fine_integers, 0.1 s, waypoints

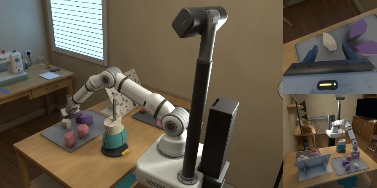R 859 -46 105, 60 -26 -76, -39 -92 0, 74. Base. Camera -305 964 977, 46 -78 -42, -86 -52 4
85903,-4550,10527,27666,-5649,10182,7431,0,0,0

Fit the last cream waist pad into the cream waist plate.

85902,-4561,10501,27678,-5648,10222,7431,10,1,-1
